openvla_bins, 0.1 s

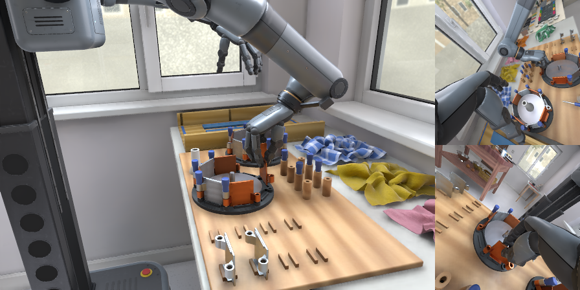R 107 37 715, -3 95 32, -98 3 -20, 0, tips 16 39 123, 24 52 125, 6 52 124, -13 42 57. L 55 -225 899, 5 94 33, -80 -16 57, 96, tips 17 13 122, 29 -106 123, 6 -107 125, -18 -107 121. Base. Camera 368, -4 -94 -34

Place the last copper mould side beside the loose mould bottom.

127 129 129 127 122 129 2 128 128 128 128 128 128 128 128 128 128 128 128 128 128 128 128 128 128 255 128 128 128 128 128 128 128 128 128 128 128 128 128 128 128
